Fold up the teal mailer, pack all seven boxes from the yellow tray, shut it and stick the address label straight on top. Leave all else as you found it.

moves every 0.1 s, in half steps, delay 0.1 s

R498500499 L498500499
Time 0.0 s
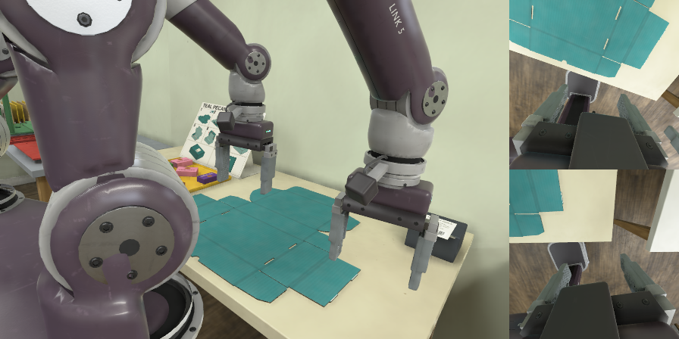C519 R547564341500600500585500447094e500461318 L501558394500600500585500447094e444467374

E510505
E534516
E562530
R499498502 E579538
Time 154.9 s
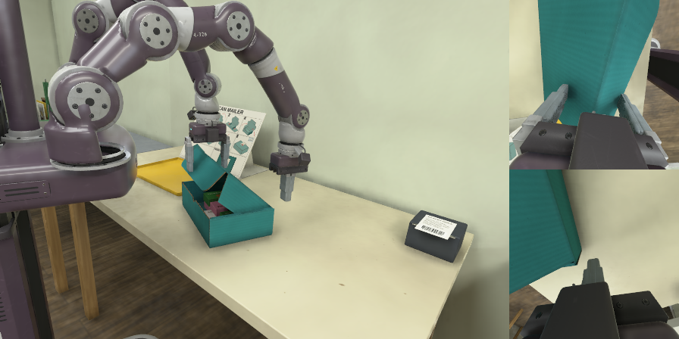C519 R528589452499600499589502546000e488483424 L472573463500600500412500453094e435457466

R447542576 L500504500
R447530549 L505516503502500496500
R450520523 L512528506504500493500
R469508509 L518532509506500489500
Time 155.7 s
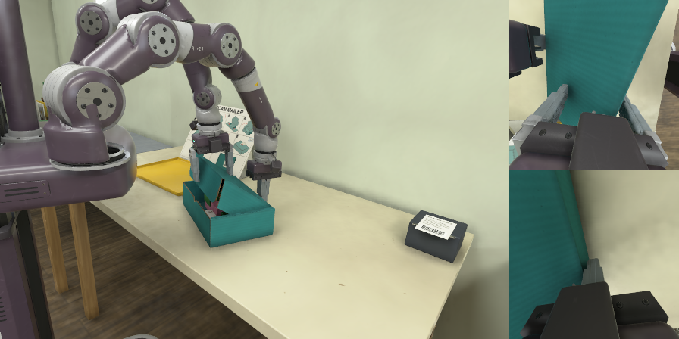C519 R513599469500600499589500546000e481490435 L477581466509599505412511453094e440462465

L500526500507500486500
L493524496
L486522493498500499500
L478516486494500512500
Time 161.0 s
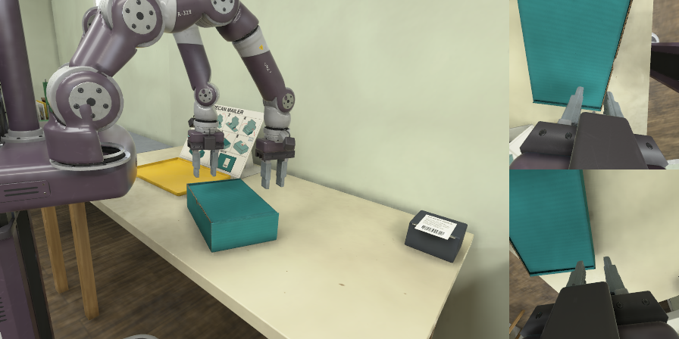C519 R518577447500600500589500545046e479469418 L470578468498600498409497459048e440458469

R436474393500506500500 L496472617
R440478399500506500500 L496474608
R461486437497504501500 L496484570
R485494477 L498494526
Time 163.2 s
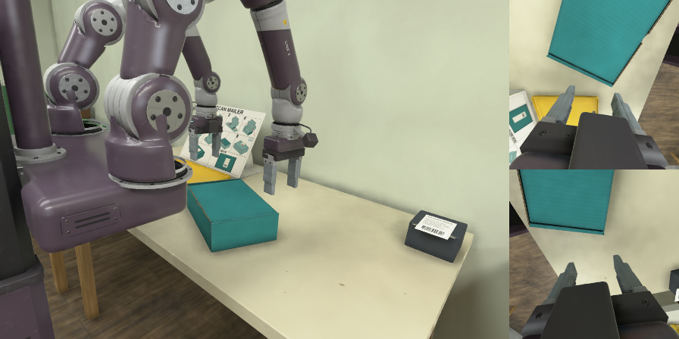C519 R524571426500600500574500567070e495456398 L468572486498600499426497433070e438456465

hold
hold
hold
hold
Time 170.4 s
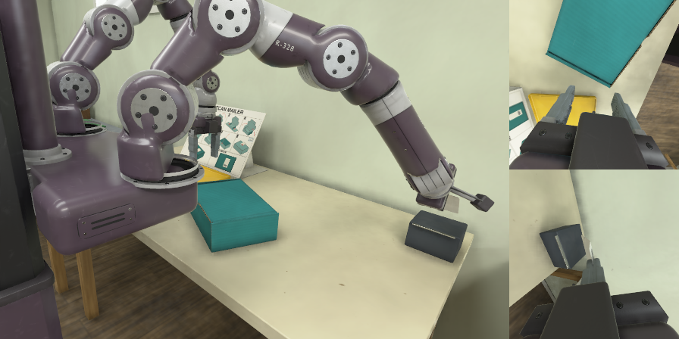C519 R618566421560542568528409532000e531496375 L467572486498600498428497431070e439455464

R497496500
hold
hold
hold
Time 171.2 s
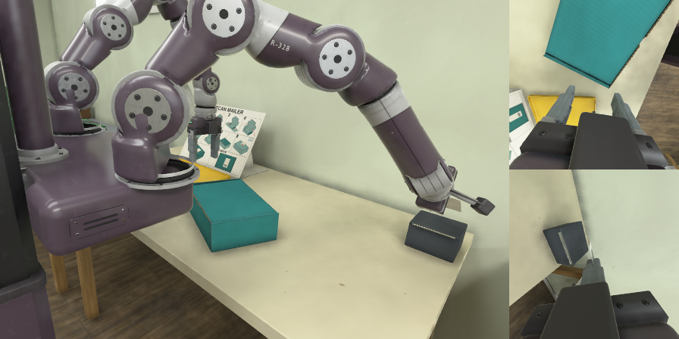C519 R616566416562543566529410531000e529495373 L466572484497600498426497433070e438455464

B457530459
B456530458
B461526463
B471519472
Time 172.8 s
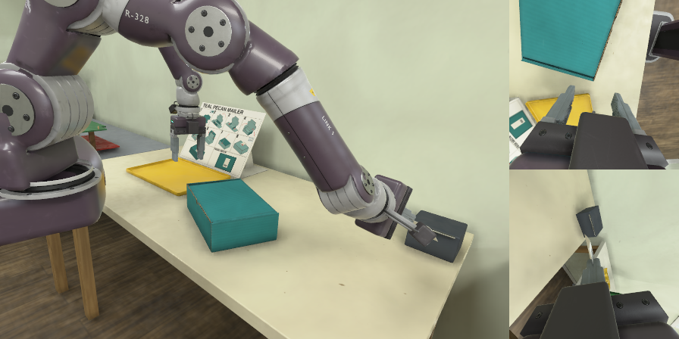C519 R578565388573544553535410526000e489491354 L456571482498600499414497448070e422457459

R404506576498506506500 L541496603501512498500
R404506576498504506500 L542496601502510497500
R404504578499504504500 L541496603504510498500
R404504578498506503500 L537496597504510498500
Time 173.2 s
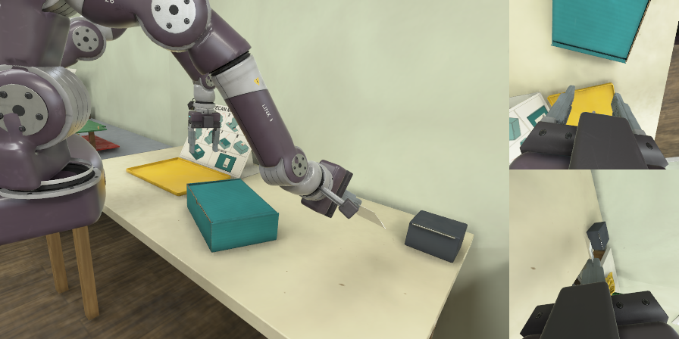C519 R558566404573547549540412526000e475485364 L466571504499600499410498456070e425467470

R403504577496506505500e466466552 L522498561e507534525
R403504577498504506500e478460556 Le500510507
R405504574498504506500e465476554 L502498501
R405504574498506503500e455486551 Le500498497
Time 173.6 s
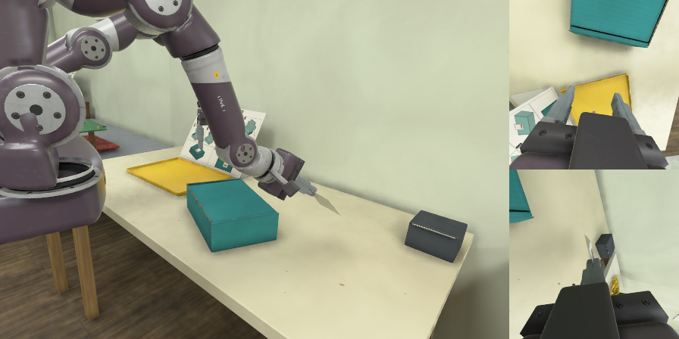C519 R537567420574551544544414525000e466479374 L470571514499600500409499459070e426475476

R404504576498506503500
R403506577498504506500
R406504577498504506500
R406504577496506505500
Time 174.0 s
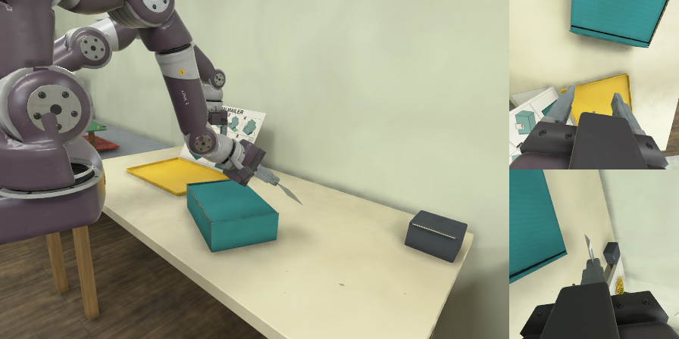C519 R517568436574554539548416525000e456476385 L470570514499600500409499459070e426475476

R406504577498506503500
R404504576499506504500
R404502576498506506500
R410502570498504506500
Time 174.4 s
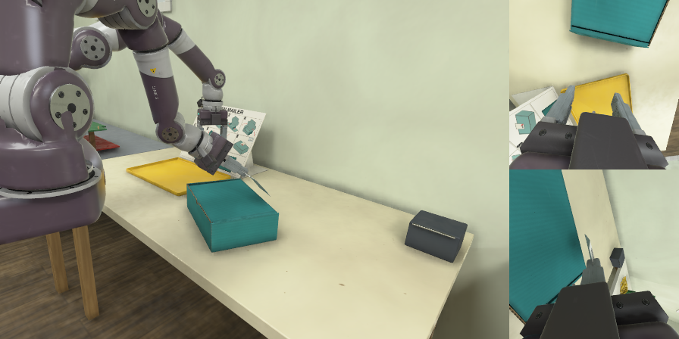C519 R497569452575557534552418524000e446476398 L470570514499600500409499459070e426475476

R444502545
R478502516
R497500500
hold
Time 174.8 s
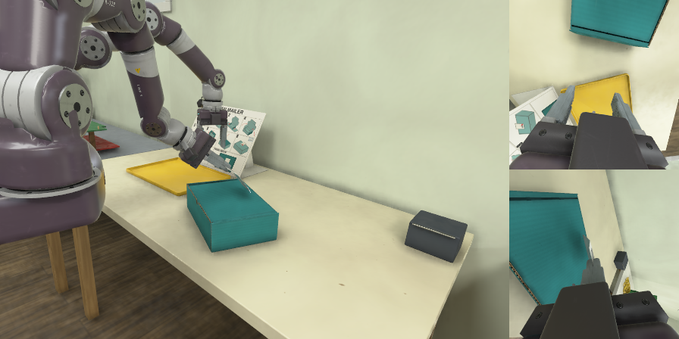C519 R487570460574559533553419524000e439477405 L470570514499600500409499459070e426475476

R498498499500500500500
hold
R494508498
R486524495
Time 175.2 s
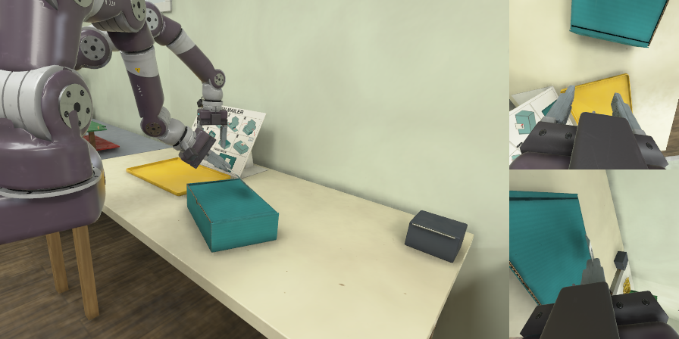C519 R487570460574559533554419524000e439476405 L470570514499600500409499459070e426475476

R480536493
R482540491e491532506 Le501500498
R485538494
R486538492
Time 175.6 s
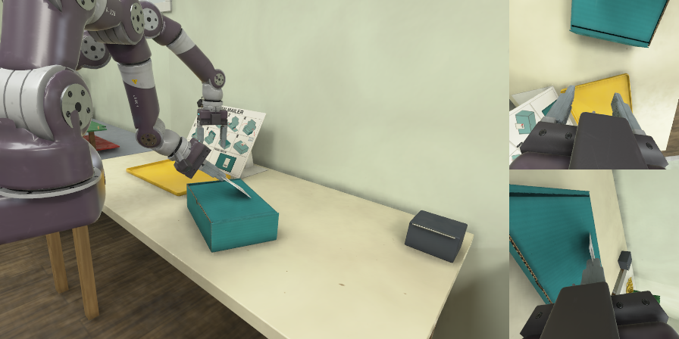C519 R483578458574559533553419524000e437482407 L470570514499600500409499459070e426475476

R486540492
R485540494
R488530493
R494512495
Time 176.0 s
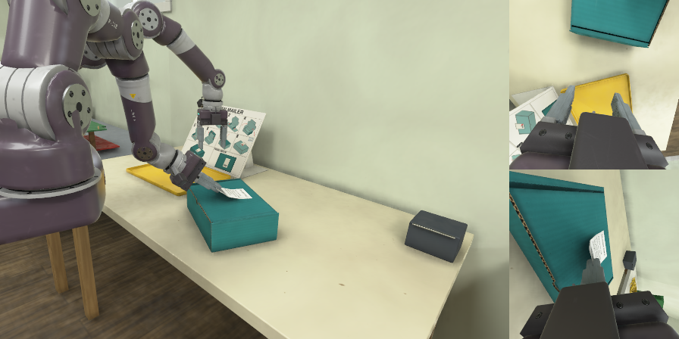C519 R480586457574558532553419524000e436488410 L470570514499600500409499459070e426475476

R497498498500500500514
R497492498
R498492499
hold
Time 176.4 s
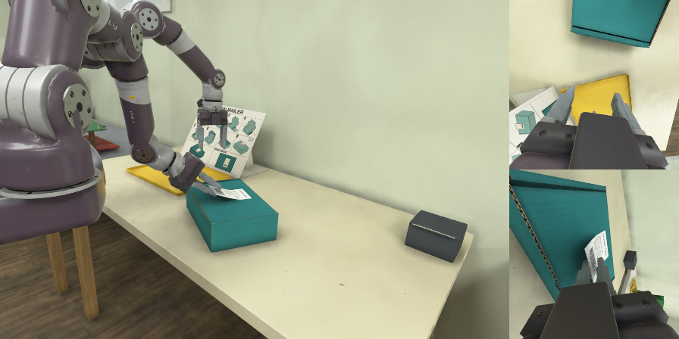C519 R480586457574558533553419524014e435489410 L470570514499600500409499459070e426475476

R494494495
R484486491
R474476485500500500505
R464466481
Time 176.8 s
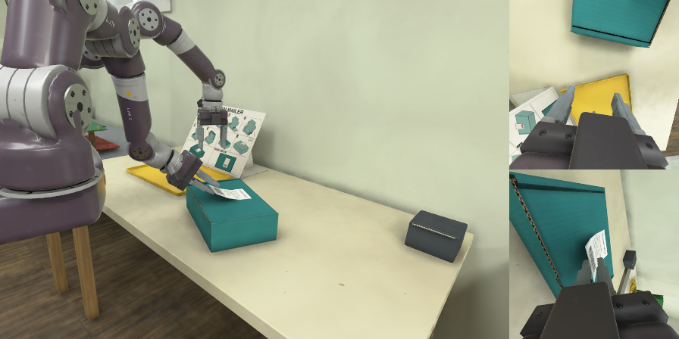C519 R478584456574558533553419524014e434488409 L470570514499600500409499459070e426475476

R481466468500500500503
R517474450
R551482435 L510506473
R570486425e546478452 L530516423
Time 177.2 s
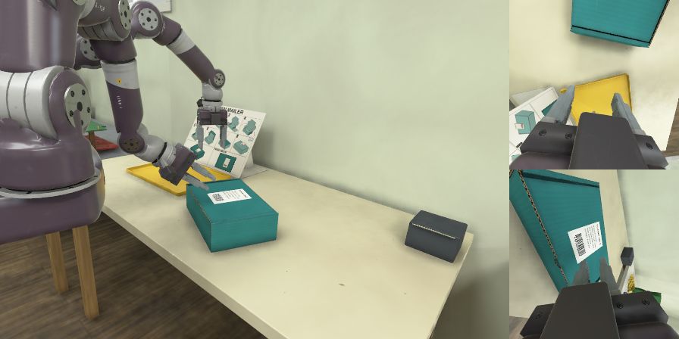C519 R477578448574559533553419524022e433480404 L470571514499600500409499459070e426475476

R580486420500500500505e551482445 L544522388
R579486417e550482443 L546522377
R580486420500502500503e551482451 L545522376
R580488420e553484455 L545524376498500499500
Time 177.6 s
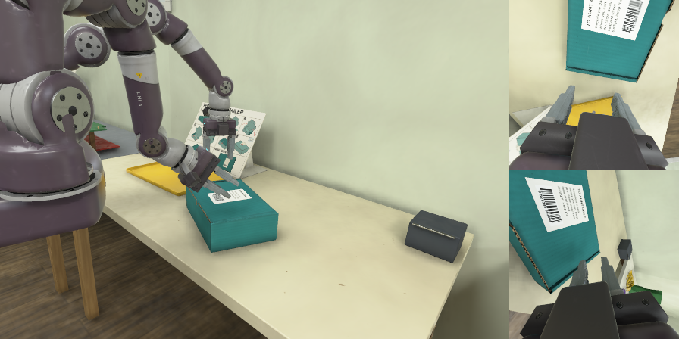C519 R495575432574559534554419524030e443476393 L479575491499600501409499459070e432473466

R562490437e544486471 L546526377e521502466
R529496467e523494490 L546528377
L538538396
R498498499 L525554429
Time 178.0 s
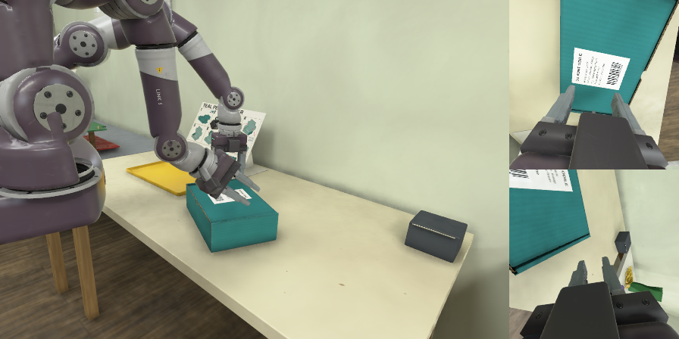C519 R505574421574559533554419524030e452473386 L489583463499600501409499459070e442476450

L513558462
L506542485
L501526496
L498516499
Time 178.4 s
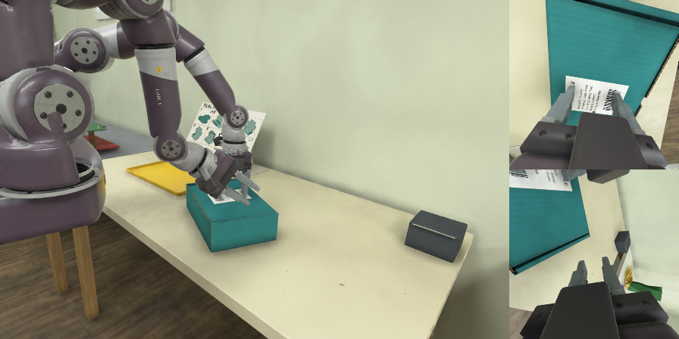C519 R505574422574559533554419524030e452473386 L491592458499600500409499459070e446482447

L497512500
hold
hold
hold
hold
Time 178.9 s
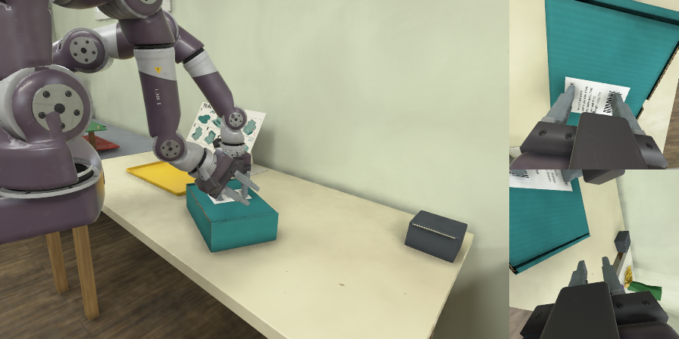C519 R505573421574559533554419524030e452473386 L491592458501600501409501459070e446483448

hold
R502502501
R504502501
hold
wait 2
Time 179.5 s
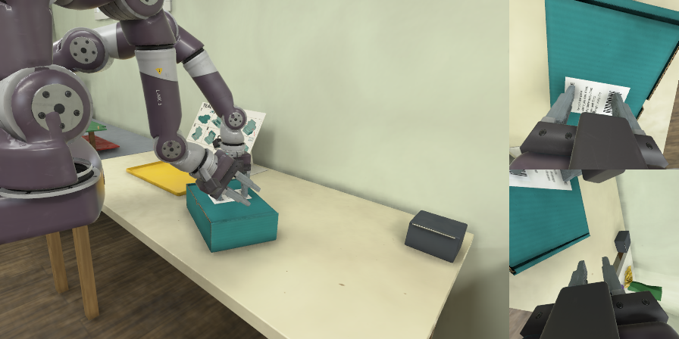C519 R505574421574559533554419524030e452473386 L491592458501600501409501459070e446483448

L494464508
L486422522
L471420556
L452444589
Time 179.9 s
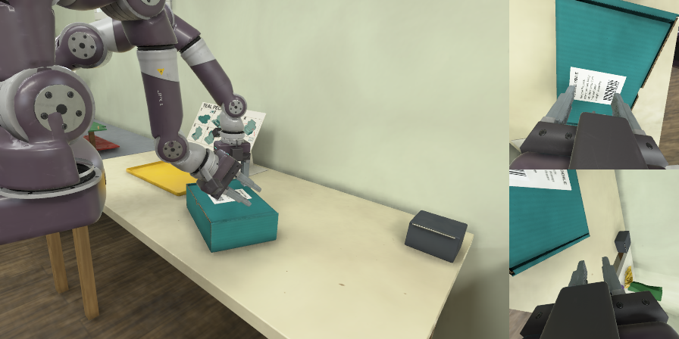C519 R506574422574559533554419524030e452473386 L490582462500600500409500459070e443477448

L442460609
L440466615
L440468615
L443472607
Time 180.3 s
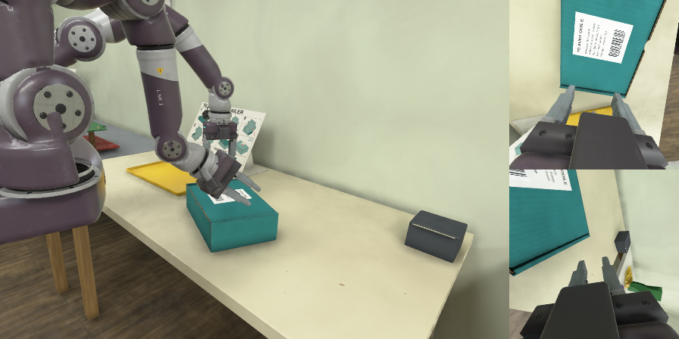C519 R506574422574559533554419524030e452473386 L478574484500600500409500459070e434470459

L461480569
hold
L498498503
hold
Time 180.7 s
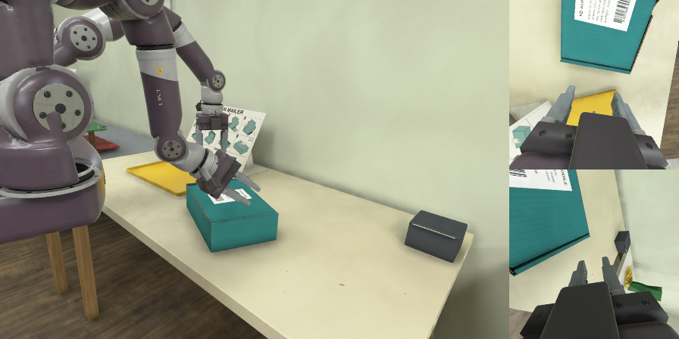C519 R506574422574559533554419524030e452473386 L472571496500600500409500459070e428468467

hold
hold
hold
R498500499
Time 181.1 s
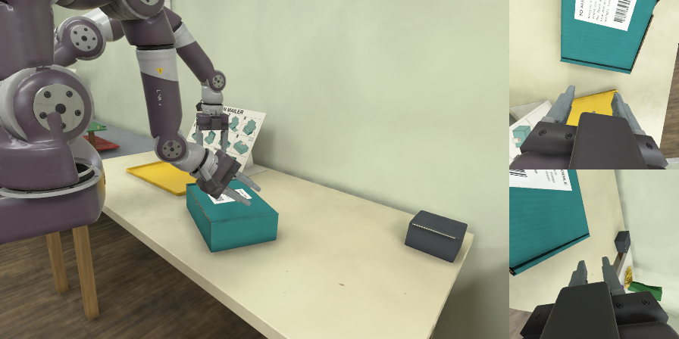C519 R506574422574559533554419524030e452473386 L472571496500600500409500459070e428468467

hold
hold
hold
hold
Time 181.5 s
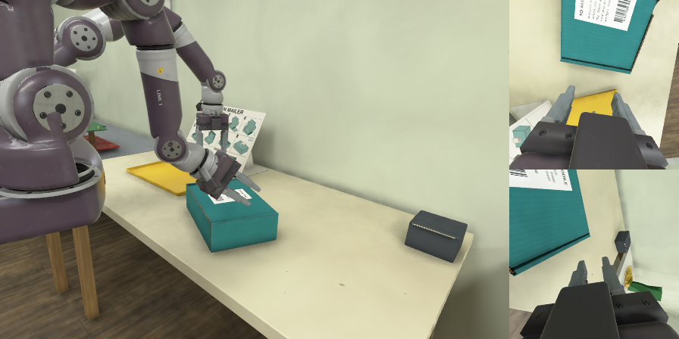C519 R505574422574559533554419524030e452473386 L472571496499600500409500459070e428468467

hold
hold
hold
hold
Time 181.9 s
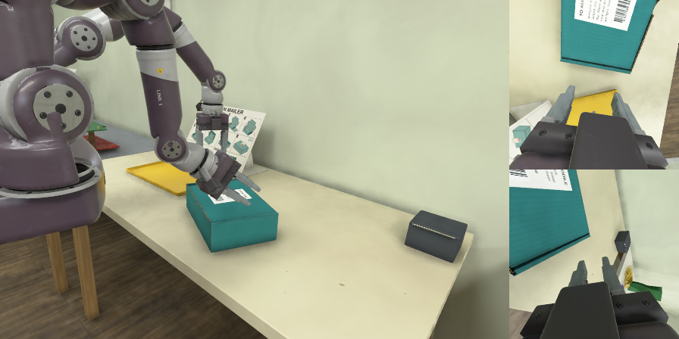C519 R505574422574559533554419524030e452473386 L472571496499600500409500459070e428468467

done
